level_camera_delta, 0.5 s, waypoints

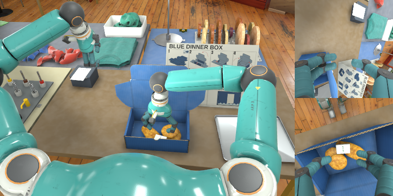R 14 714 635, -2 100 0, -93 -2 37, 57, tips 0 -37 136, 12 37 137, -12 37 137. L -218 466 792, 7 89 45, 11 -45 89, 32, tips 0 25 129, 12 -24 131, -12 -24 130. Base. Camera 805, -3 65 76, 100 5 0

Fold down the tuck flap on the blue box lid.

R500473500500500500501t500500499i500500500m500500500 L500500500500500500501t500501501i500500500m500500500 B500500500
